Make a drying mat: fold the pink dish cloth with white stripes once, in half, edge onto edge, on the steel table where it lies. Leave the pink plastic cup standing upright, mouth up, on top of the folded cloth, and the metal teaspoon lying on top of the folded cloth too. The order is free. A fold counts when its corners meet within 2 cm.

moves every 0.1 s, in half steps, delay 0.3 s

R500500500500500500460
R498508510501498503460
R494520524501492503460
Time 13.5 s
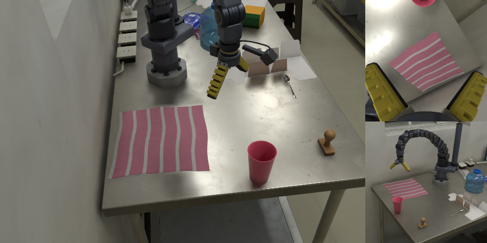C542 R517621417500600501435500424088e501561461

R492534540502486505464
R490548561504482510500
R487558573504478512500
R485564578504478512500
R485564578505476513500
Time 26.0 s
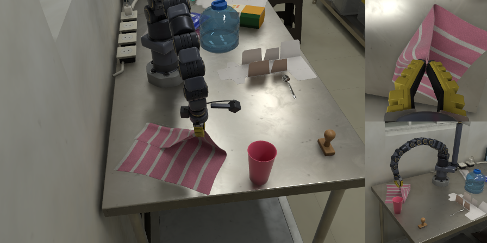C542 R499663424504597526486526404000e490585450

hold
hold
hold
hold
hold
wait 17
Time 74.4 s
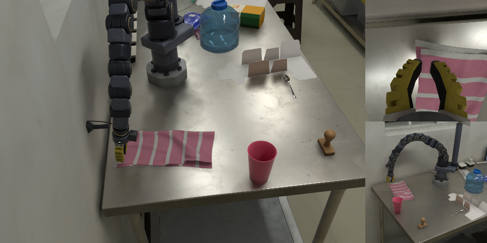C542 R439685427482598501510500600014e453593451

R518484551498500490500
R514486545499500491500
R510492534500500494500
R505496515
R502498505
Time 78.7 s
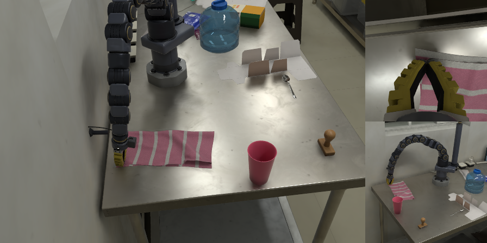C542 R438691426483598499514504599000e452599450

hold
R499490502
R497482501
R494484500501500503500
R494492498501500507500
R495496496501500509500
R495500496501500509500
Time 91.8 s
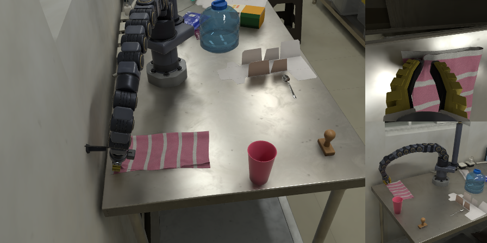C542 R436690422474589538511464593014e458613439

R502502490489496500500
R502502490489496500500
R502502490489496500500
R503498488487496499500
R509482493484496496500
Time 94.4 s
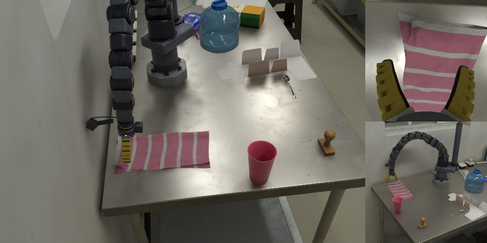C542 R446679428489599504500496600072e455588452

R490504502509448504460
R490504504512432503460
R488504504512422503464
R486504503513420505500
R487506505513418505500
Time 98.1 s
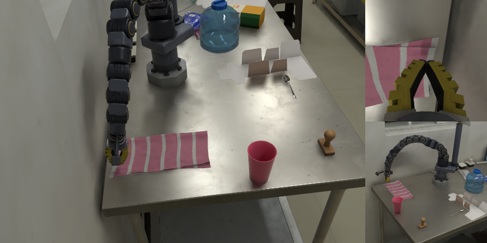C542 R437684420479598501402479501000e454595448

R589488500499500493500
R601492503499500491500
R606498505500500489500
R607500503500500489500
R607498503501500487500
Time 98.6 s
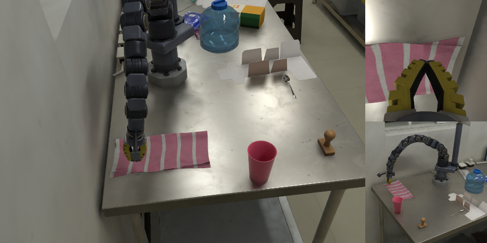C542 R456681420483598500402483502000e466591449

R605498503501500487500
R605500503499500487500
R601500503498500488500
R592500504500500489500
R570500503499500491500
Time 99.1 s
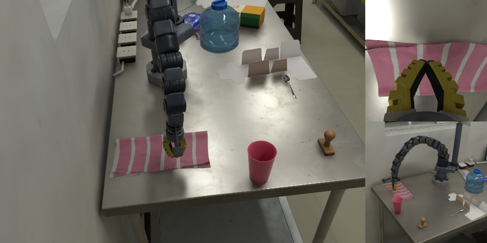C542 R485680421494600500400494502000e484591449

R547498502
R524498499499500497500
hold
hold
hold
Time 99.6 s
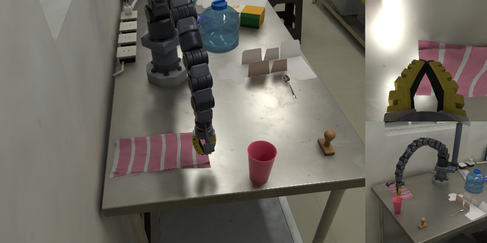C542 R502680421500600500400500502000e494591451

R503516514
R504532528
R504544532502500501500
R505546524
R504534502
R500516480
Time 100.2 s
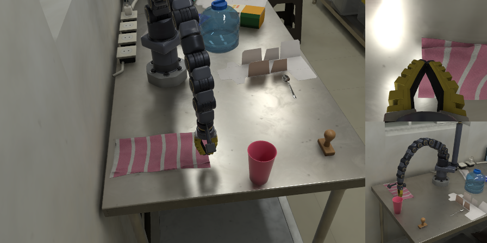C542 R503686426500600500400500502000e495595451

R500506470
R499504471
R500504474
R500504480
R499504491
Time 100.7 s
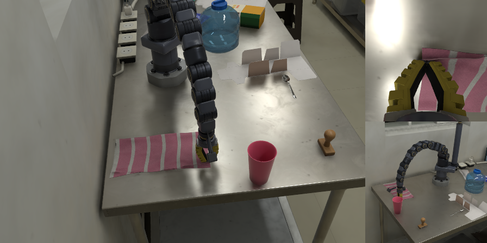C542 R503691422500600500400500502000e496601449

hold
R501502498
hold
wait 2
R500482500
R500462500
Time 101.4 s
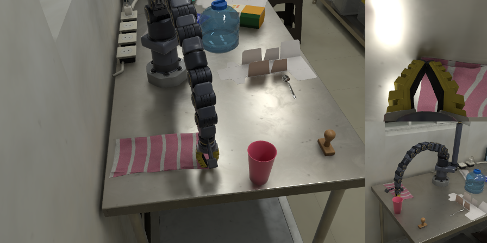C542 R503692419500600500400500502000e496603447

R500456500
R500460500
R500476500
hold
hold
hold
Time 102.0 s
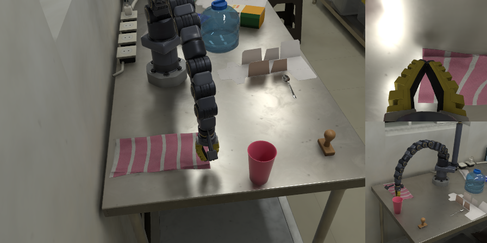C542 R503683419500600500400500502000e495595449

R513500516500500500519
R527498533498500499500
R546496550496498498500
R561492562494498500500
R566494575496498500500
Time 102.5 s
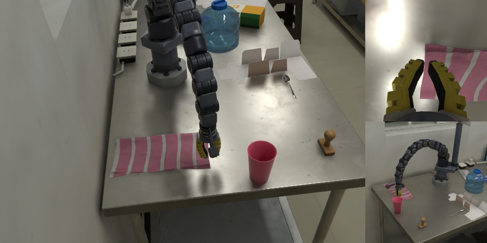C542 R505683421500600500400500502017e496594450

R568494576496498498500
R572494576494498498500
R570496581496498500500
R572494578494498500500
R570494577
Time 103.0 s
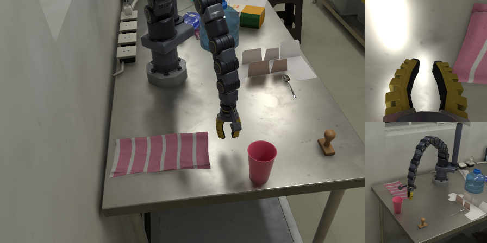C542 R522681439501600495400501500021e509588461

R572492578496498498500
R573494580494498500500
R569496579
R569496579496498500500
R571494579494498500500
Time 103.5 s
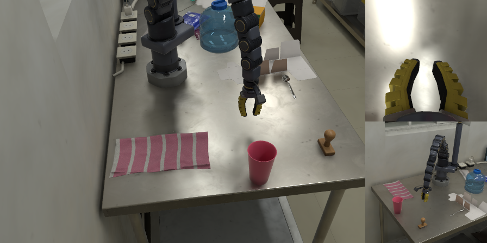C542 R543679463501599489400500498021e532584485

R571494579
R569494579496498498500
R571494579494498500500
R572494578494498500500
R570500577
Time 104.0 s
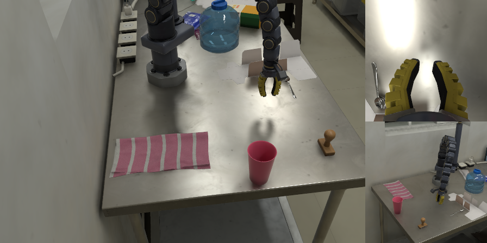C542 R561678483501599485400500497021e544584504

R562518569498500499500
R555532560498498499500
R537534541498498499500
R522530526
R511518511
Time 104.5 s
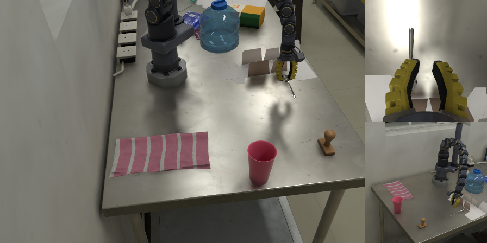C542 R579680503501598480400500495021e553589525

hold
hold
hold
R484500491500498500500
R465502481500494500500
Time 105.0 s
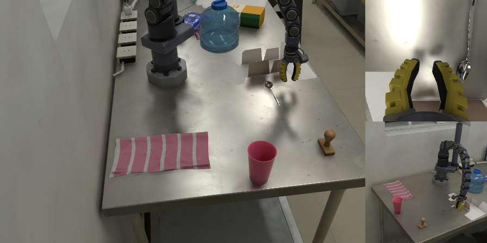C542 R583685508501598480400500495021e556596528

R446504473500490500500
R435504469500488500500
R442504473499490502500
R458502482499492502500
R480500490
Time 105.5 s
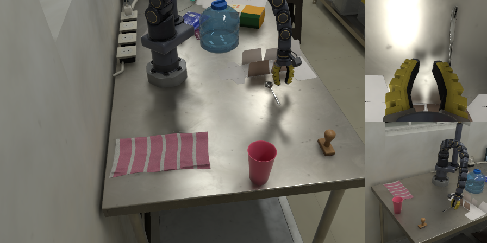C542 R573685502503598480401501489021e553593526

R493500497
hold
hold
R504516495
R505530493498502499500
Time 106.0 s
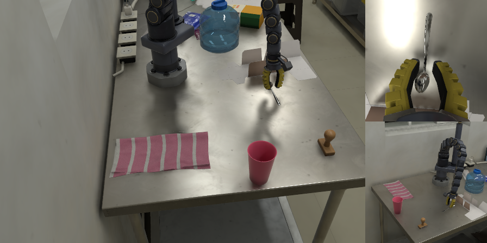C542 R567686500503598480401500485021e552592524

R502532496
R501526498
R502514501
hold
hold
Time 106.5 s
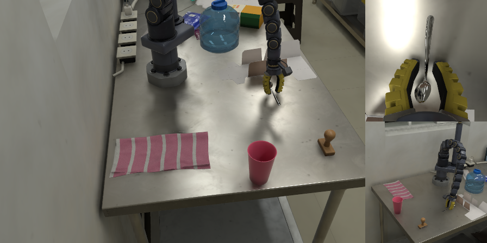C542 R567691499503598479401500486021e553596523

R500502500501500498490
R500502500501500498490
R504502502500500500482
R502502501500500500500
hold
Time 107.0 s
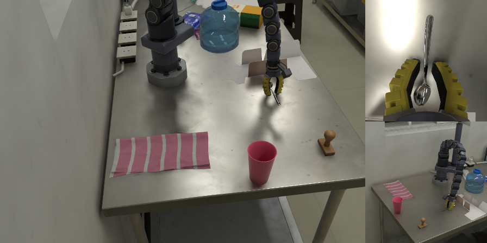C542 R567692499503598479401500486015e553598523

hold
hold
R500500500
hold
hold
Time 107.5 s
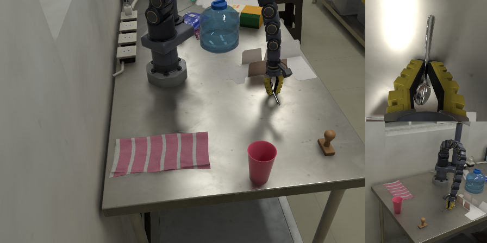C542 R568692499503598479401500486002e553597523

hold
hold
R498484499
R496468498
R494464498
R493468497
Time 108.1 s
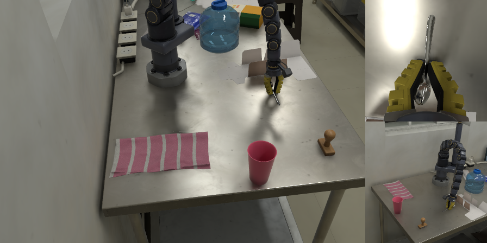C542 R567691499503598479401500486001e553597523

R494480498
R499492497
hold
hold
R484498491500506500500
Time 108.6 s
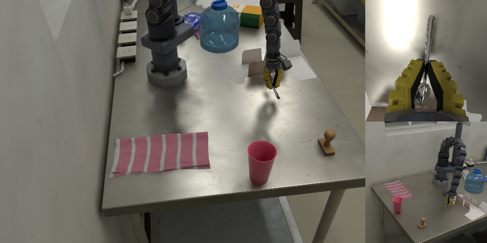C542 R566684498503598479401500486001e551590523

R463494480500512500500
R440490466500520500500
R423490455500528500500
R413492449500534500500
R411494448500536500500
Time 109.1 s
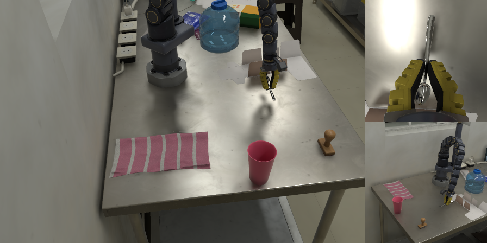C542 R559683494502598479400501494001e548588519

R409498449499538502500
R411500448499536502500
R411502448500536500500
R413500449500536500500
R411500448500536500500
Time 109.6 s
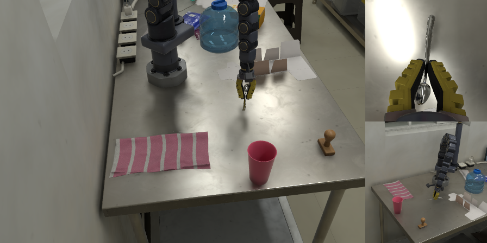C542 R535681480494598479404500528001e537585503

R411500448500536500500
R411500448499538502500
R411500448499538502500
R411500450500536500500
R411500450500536500500
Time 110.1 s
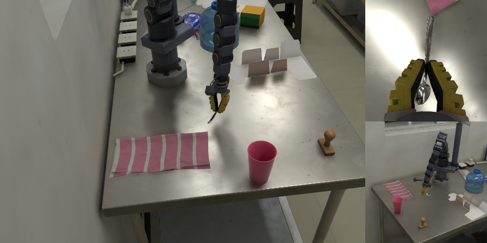C542 R513681467489598483417500556001e525585488

R413500449499536502500
R411500448499536502500
R411500448498536499500
R411502450500536500500
R411500448500536500500
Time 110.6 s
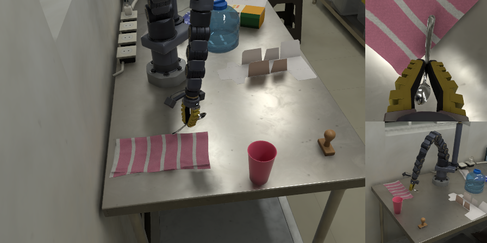C542 R486681452482598488444500583001e503586470

R413500449500536500500
R416504452500536500500
R423514457499532502500
R451530471497520501500
R482542490
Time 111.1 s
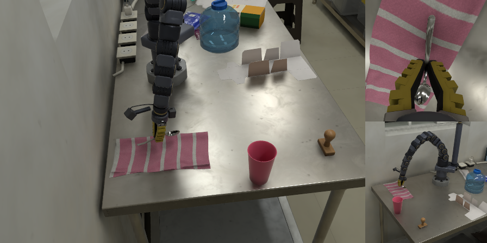C542 R462682438480598495476500597001e483589460

R496536498
R500522500
R502510501
hold
hold
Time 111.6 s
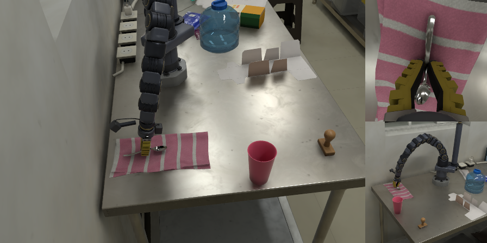C542 R455690434479598496485501599001e477598456

hold
R500500500500500500512
hold
hold
hold
hold
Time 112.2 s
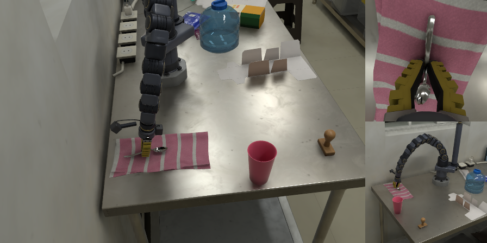C542 R456691435479598496484501599010e477598456

hold
R501478498500500500540
R504456500501498498540
R518436503503490499540
R538424507502478501536
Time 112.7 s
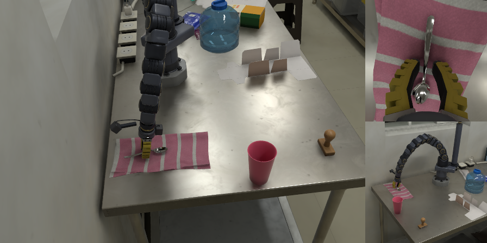C542 R456690435479598496484501599021e477596457

R565430510503464499500
R587446510503450497500
R598460504505442498500
R599468491504438500500
R600470473504436500500
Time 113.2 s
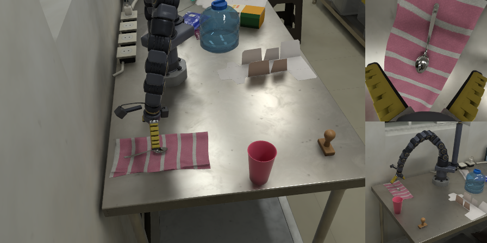C542 R464674436481598494469500595088e484583462

R596472462505434498500
R593474454505434498500
R592474452505436498500
R593476448505434498500
R591478449505434498500
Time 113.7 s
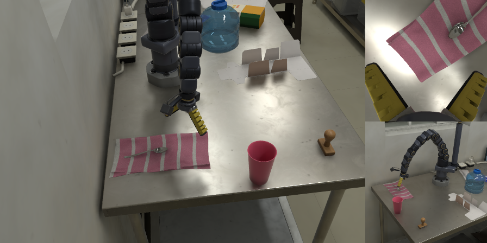C542 R491665431488599489421497561088e498576466

R591474447503434497500
R588476450503436497500
R585476451503440497500
R579480455503444497500e524538462
R560486466503456497500
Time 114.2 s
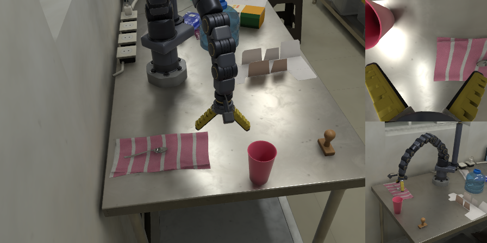C542 R519657416498599489400498497088e506580458

R540490476503470499500
R522494488500484500500
hold
hold
hold
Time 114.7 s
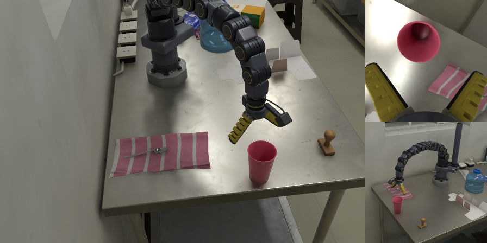C542 R535653406504600493410500457088e510589450

R505518498499500497500
R510538498495500496500
R512556498494500498500
R511562494494500498500
R507558494
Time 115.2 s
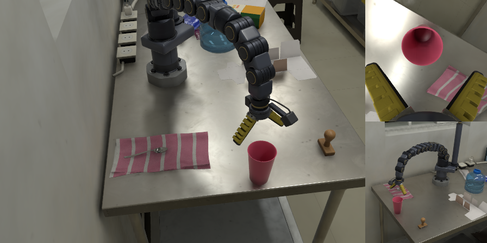C542 R536656406505600491410501456088e511592450

R503542497498502499500
R501522498
hold
R500500500
hold
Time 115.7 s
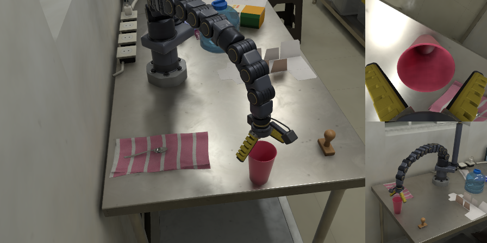C542 R538669405506599488410500457088e512600449

R500500500500500500478
hold
hold
hold
hold
R500500500500500500493
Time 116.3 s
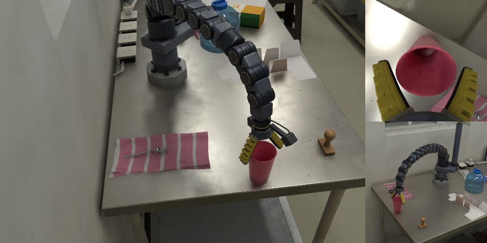C542 R538670405506599488410500457070e512600449

R500500500500500500504
hold
hold
hold
hold
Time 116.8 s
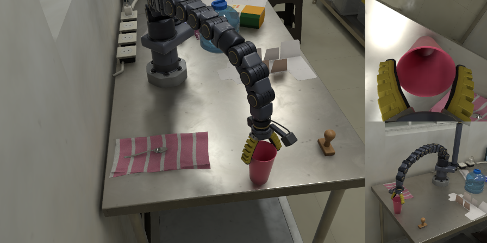C542 R538670405506599488410500457068e512600449

R494482504
R485464509
R463458521500504500500
R441462532500510500500
R427476541501512498500
R422490546501514498500
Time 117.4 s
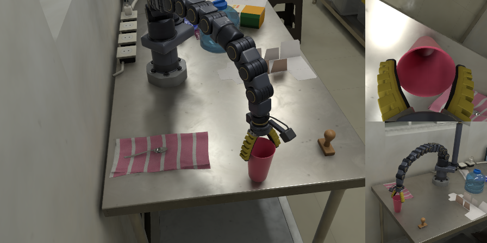C542 R536665406506599488410500457068e510591452

R416498550502516501500
R412500550501516503500
R409502551500516500500
R409502551500516500500
R409502551502518501500
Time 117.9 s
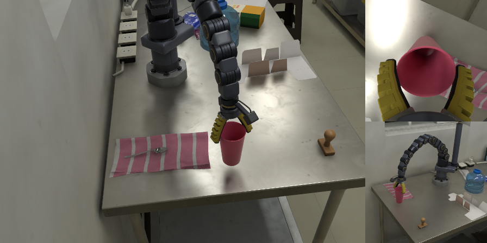C542 R515661419505599487405501469068e500576460

R414508551502516501500
R434522538500512500500
R463542521
R483542510
R495528502
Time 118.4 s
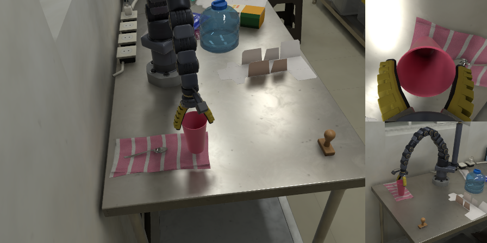C542 R491662432503599486401501484068e485571465

R501512498
R501504498
hold
hold
R500500500
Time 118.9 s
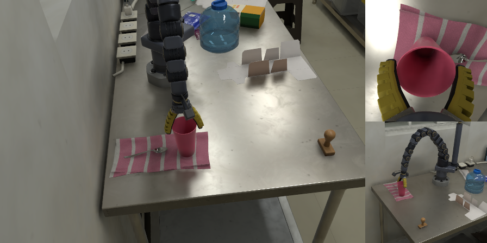C542 R487669434503599487401501485068e484576463

hold
hold
hold
R500502500500500500518
hold
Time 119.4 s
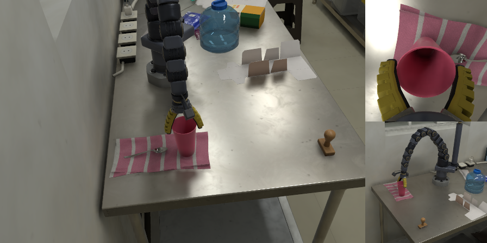C542 R487669434503599486401501485068e484575463

hold
hold
hold
hold
hold
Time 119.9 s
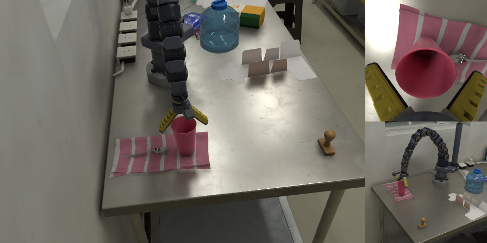C542 R487669434503599487401501485088e484576463

hold
R501484503
R500464504
R501442509
R498428514
R497424523
